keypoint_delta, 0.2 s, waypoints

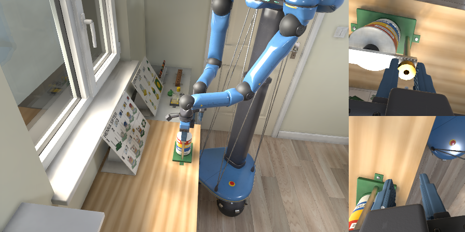R 173 943 1201, 0 100 0, 94 0 33, 40. L 87 892 979, 0 100 0, -12 0 -99, 27. Base. Camera 1076, 2 61 79, 100 -4 0

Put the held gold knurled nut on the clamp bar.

R500500500 L500501500502500526499500473 B500500500
